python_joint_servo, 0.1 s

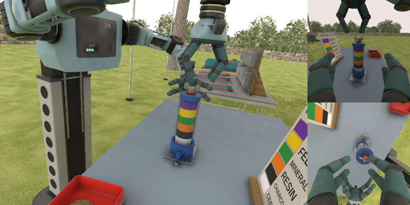R joints 104 9 -87 58 -81 101 19, 550 -35 245, 0 0 -100, -85 -53 0, 40, tips 19 -26 131, 19 30 132, -19 31 132, -19 -31 132. L joints 79 65 -109 111 -143 -31 -57, 483 78 163, 37 -93 0, -93 -37 0, 112, tips 19 66 131, 19 -66 131, -19 -66 131, -19 66 131. Torso joints 629. Base. Camera 699 -519 320, -48 81 -32, 84 53 9
right.servo_j([1.811, 0.149, -1.525, 1.012, -1.409, 1.765, 0.330])
right.gripper.move(0.040)
right.move_thumb(0.019, -0.026, 0.131)
right.move_index(0.019, 0.030, 0.132)
right.move_middle(-0.019, 0.031, 0.132)
right.move_ring(-0.019, -0.031, 0.132)
left.servo_j([1.378, 1.140, -1.906, 1.942, -2.504, -0.534, -0.994])
left.gripper.move(0.112)
left.move_thumb(0.019, 0.066, 0.131)
left.move_index(0.019, -0.066, 0.131)
left.move_middle(-0.019, -0.066, 0.131)
left.move_ring(-0.019, 0.066, 0.131)
torso.move(0.629)
base.move(0.000, 0.000, 0.000)

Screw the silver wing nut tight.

right.servo_j([1.803, 0.155, -1.508, 1.021, -1.421, 1.768, -0.059])
right.gripper.move(0.029)
right.move_thumb(0.019, -0.021, 0.131)
right.move_index(0.019, 0.024, 0.132)
right.move_middle(-0.019, 0.020, 0.132)
right.move_ring(-0.019, -0.024, 0.132)
left.move_thumb(0.019, 0.065, 0.131)
